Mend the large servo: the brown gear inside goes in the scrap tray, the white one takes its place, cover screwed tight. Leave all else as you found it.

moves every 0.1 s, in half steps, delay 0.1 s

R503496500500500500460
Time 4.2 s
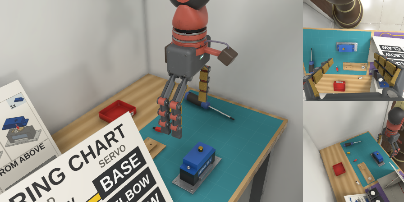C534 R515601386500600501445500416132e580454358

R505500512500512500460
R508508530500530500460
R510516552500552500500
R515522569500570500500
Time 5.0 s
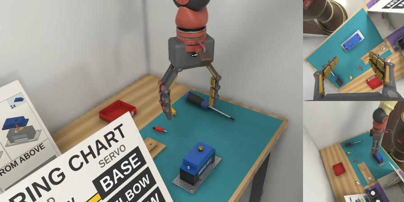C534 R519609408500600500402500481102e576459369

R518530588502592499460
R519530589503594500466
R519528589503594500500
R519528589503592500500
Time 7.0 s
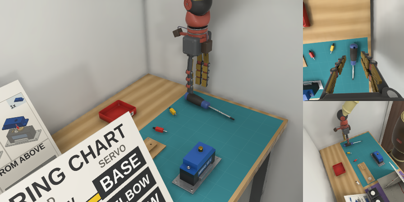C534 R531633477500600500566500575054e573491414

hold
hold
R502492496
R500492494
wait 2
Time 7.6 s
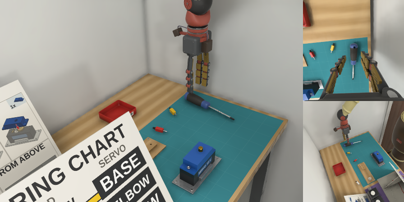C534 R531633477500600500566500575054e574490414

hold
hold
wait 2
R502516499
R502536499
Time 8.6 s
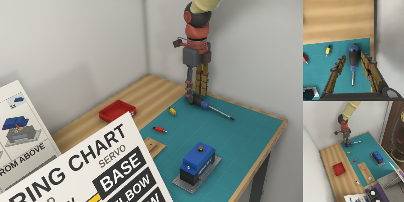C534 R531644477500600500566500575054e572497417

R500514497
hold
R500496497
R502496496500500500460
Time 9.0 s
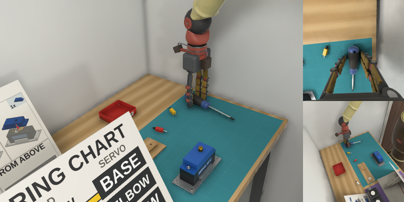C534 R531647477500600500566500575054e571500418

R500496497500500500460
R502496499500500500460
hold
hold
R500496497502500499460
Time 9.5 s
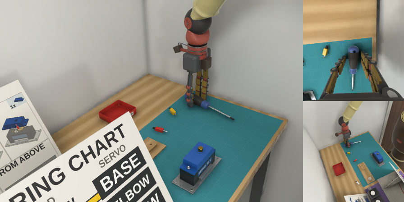C534 R531648477500600500566500575051e571500418

R500496497502500499460
R500496497500500500465
hold
hold
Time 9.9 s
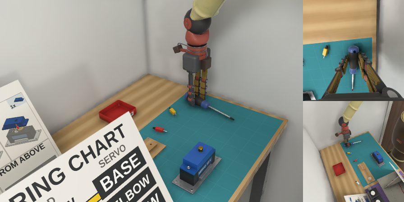C534 R531648477500600500566500575034e571500418

hold
hold
R500474497
R499450496
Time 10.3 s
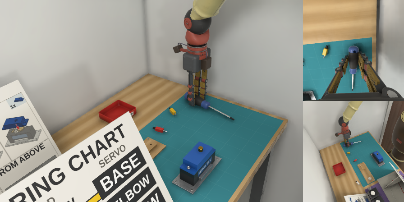C534 R531648477500600500566500575033e571500418

R494430487501498502500
R492430472500492500500
R488448468499474498500
R486472465499452498500
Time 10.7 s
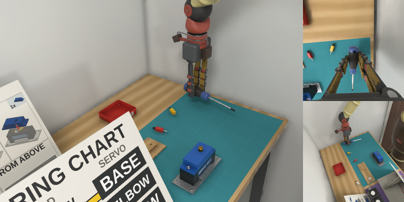C534 R530635475499600501564500577033e573491413

R478486453500432500500
R473488438500420500500
R480488430499414498500
R487488432497412500500
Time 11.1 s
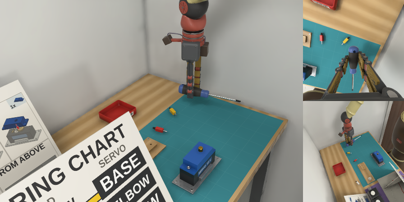C534 R526632465500600501522499598033e571486407

R497490444498410501500
R509494458498412501500
R517496464498412501500
R522496468499412498500
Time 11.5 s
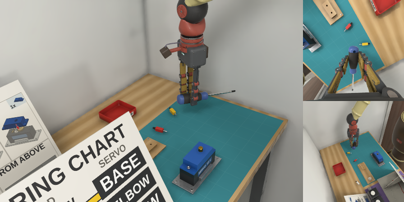C534 R524630453500600501456499590033e570481400

R528496468499410498500
R529494472500410500500
R535496473500412500500
R536496477500412500500
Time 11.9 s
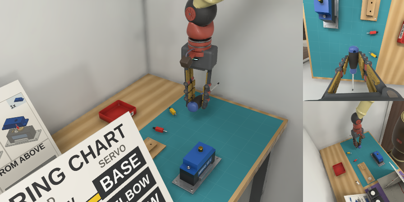C534 R530630446500600500410499543033e572478397

R534498481499412498500
R532498485499412498500
R532498488500410500500
R529498491500410500500
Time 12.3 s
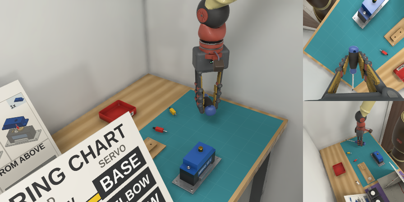C534 R537631442500600500402500478033e576475396

R529498494500412500500
R529498494500412500500
R529496496500410500500
R529498496502410499500
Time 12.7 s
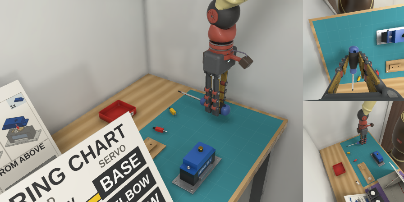C534 R543631441500600500437500422033e579474396

R531498497500412500500
R531498497500412500500
R531498499501410502500
R531498499501410502500
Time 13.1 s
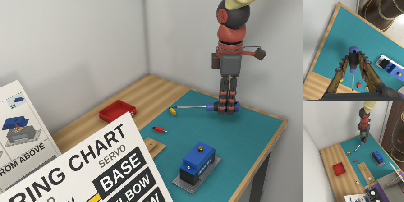C534 R549631441500600500500500400033e582473396

R530498498500414500500
R527498498500418500500
R524498498500430500500
R520498499500448500500
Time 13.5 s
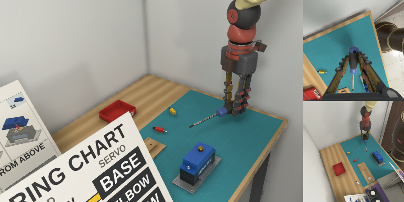C534 R556632441500600500561500421033e585472396

R510496499500470500500
R503496497
hold
hold
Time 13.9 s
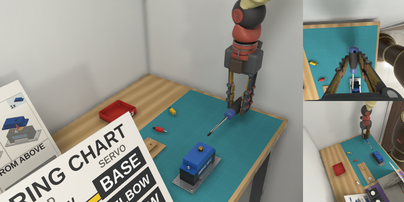C534 R558632441500600500579500438033e587472396

hold
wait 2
R501500492509500492500
R498502483519500486500e468500478
R496502477524500482500e461502467
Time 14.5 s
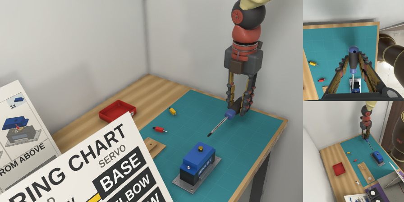C534 R558632441502600502579500438033e586472395

R496500477524498482500
R499502480523500480500
R497500484523500483505
R494510484513500491500
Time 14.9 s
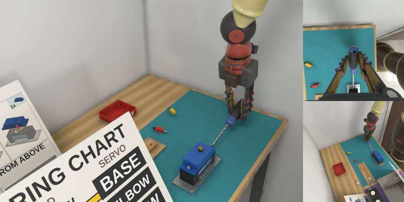C534 R557633436515597519579500438033e579473387

R491516484506500498500
R495510488
hold
R496488490495498504500
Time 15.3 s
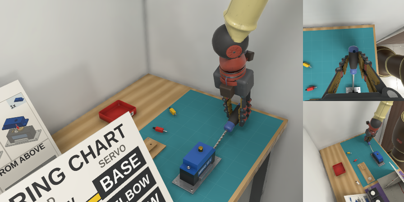C534 R556636434520594526579501438033e576476384

R491476487494498505500
R487464479490498506500
R482458473487498506500
R477452467484498509500
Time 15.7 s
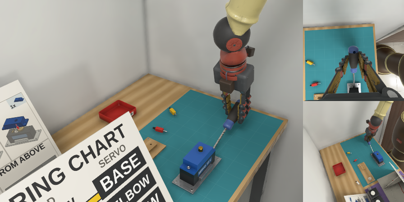C534 R554631433516596523578502438033e578472382

R472450461482498510500
R466452455484498512500
R463458450484498512500
R457464447482498513500
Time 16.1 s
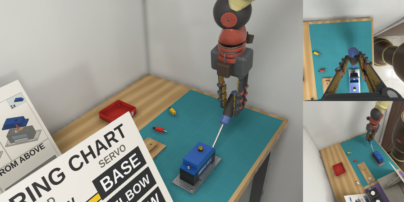C534 R548620426509599514579501438034e582463378

R456472446482500513500
R457480447485500510500
R461488449488500508500
R469494455492500507500
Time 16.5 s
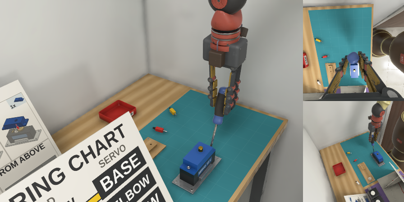C534 R539612416503600504579500439033e583458374

R476500463
R486504475
R493506485
R499506493
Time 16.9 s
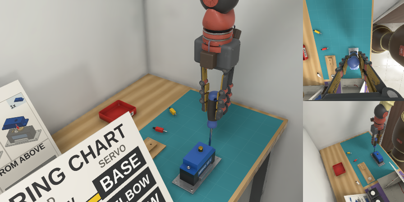C534 R533610409501600501579500439033e582457370

hold
hold
hold
hold
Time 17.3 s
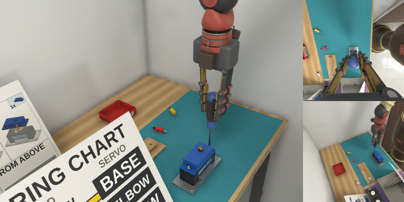C534 R533610408500600500579500439033e582457370

hold
R499504493
R495502488500500503490
hold
hold
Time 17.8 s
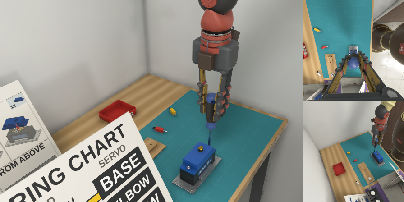C534 R532610407500600500579500439033e582457370

hold
hold
hold
hold
